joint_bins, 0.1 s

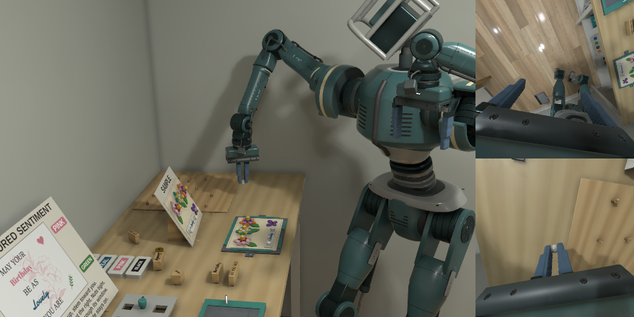R joints 11 117 -63 118 -85 35 -53, 209 -518 73, 0 -2 -100, 87 -49 1, 12. L joints 124 60 -84 119 -56 111 -113, 319 240 408, 0 0 -100, 0 -100 0, 110. Torso joints 405. Base. Camera 1398 903 790, -60 -73 -33, -76 65 -4

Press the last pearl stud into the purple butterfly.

125 122 140 139 110 138 152 0 128 128 128 128 128 128 128 255 128 128 128 128
